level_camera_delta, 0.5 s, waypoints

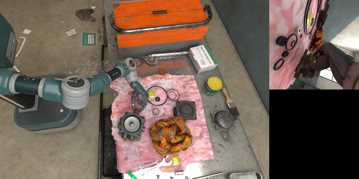R 27 808 258, -25 42 -87, 96 0 -28, 10, tips 15 29 125, 16 64 125, 6 45 74, -10 41 67, -21 40 60. Camera 862, 1 91 41, 100 -2 0

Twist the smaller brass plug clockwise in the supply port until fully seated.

R500500500500500500505t489498500i509503500m500500500r500500500l500500500
